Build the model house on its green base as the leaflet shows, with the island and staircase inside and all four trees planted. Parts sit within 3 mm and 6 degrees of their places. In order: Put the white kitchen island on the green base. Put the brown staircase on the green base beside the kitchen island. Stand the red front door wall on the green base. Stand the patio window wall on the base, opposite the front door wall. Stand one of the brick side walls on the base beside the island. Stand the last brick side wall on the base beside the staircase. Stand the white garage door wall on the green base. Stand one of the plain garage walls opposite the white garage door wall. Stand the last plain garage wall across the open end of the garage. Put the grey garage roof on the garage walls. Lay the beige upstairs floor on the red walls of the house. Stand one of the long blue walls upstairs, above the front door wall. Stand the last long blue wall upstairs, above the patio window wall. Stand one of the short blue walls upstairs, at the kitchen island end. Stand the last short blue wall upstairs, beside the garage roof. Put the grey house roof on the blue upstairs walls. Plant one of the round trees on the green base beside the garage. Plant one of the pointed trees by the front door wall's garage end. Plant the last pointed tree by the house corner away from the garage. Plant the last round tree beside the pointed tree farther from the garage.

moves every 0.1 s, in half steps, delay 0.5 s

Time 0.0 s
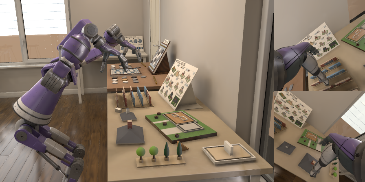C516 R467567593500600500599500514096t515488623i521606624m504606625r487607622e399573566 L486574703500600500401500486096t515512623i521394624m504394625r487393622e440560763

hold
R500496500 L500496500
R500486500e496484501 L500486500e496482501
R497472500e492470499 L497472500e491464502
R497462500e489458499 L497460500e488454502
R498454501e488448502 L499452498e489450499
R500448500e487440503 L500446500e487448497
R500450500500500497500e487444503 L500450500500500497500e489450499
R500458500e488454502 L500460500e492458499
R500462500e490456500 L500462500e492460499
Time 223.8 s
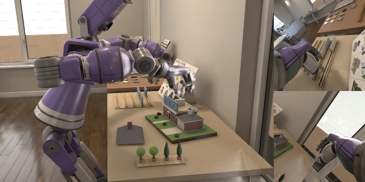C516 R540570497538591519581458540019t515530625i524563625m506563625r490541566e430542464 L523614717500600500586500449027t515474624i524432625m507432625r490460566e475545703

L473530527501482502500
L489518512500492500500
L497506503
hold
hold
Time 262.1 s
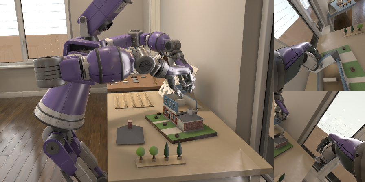C516 R540570496538591519581458540019t515530625i524563625m506563625r490541566e430542464 L558593607497600500437498578004t515461624i523442625m506443625r490457556e495536683

L500500500
hold
hold
L500508500
L498518501499498498500e500500500
L498524501
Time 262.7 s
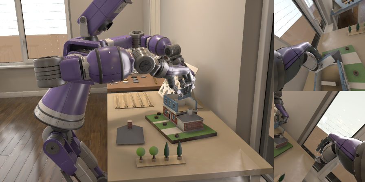C516 R540570497538591519581458540019t515530625i524563625m506563625r490541566e430542464 L559598606499600500434499575004t515461624i524442625m506443625r490457556e497538681

L500520500502502499500
L502516493502514499500
L506512488500528500500
L507510484500536500500
L506508482500536500500
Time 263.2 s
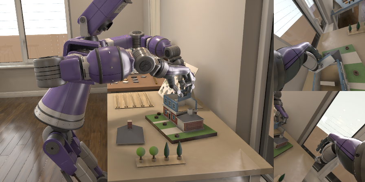C516 R540570497538591519581458540019t515530625i524563625m506563625r490541566e430542464 L559601606499600500434500575004t515461624i524442625m506443625r490457556e497538681

L504510486500530500500
L503512487499522498500
L502512490499518498500t500492498
L504514492500516500500
L502518496501510502500
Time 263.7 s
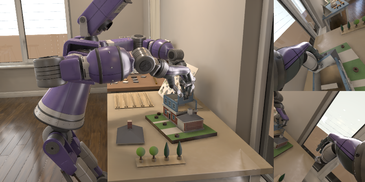C516 R540570497538591519581458540019t515530625i524563625m506563625r490541566e430542464 L560605603500600500454500589004t515461624i524442625m506443625r490457556e500545677

L500522500
L500522500t500493497i499503499m500504498e502506499
L500522500t500494498e502506499
L500514500r500500501e500504500
hold
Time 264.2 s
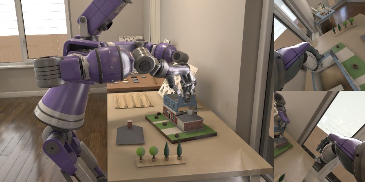C516 R540570497538591519581458540019t515530625i524563625m506563625r490541566e430542464 L561608600500600500469500595004t515462624i524442625m506443625r490457556e502549674

Lt500492498
hold
Lr500500499
hold
Lt500494498
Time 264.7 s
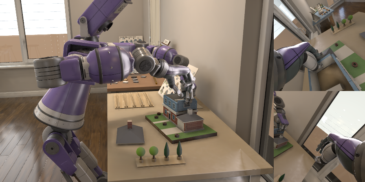C516 R540570497538591519581458540019t515530625i524563625m506563625r490541566e430542464 L561613600500600500469500595004t515462624i523442625m506443625r490457556e503552673

Li500502499m499503499
L500500500499500498500t500495498r500500501
L500500500496496495500
L499502498495492491500
L500506500t501492497i499503499m500504498
L498510501499498498500t501491497i499504499m500505498
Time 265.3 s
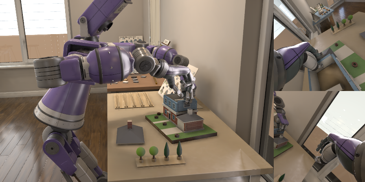C516 R540570497538591519581458540019t515530625i524563625m506563625r490541566e430542464 L561613600500600500469500595004t515462624i523442625m506443625r490457556e503552673

L500512500
L500512500t501490497i500505499m500506498r500500499
L499512498
Lm500506497
L500500500t501491497i499503499
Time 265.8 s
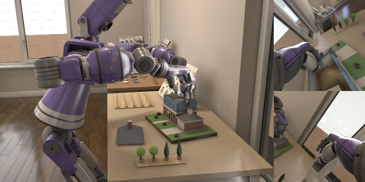C516 R540570497538591519581458540019t515530625i524563625m506563625r490541566e430542464 L561614600504600498466503594004t515462624i523442625m506443625r490457557e501552675

Lt501492498m500505498
Lt501493498i499502499m500504498
Lt501494498
hold
Lt500495498i500502499r500500501
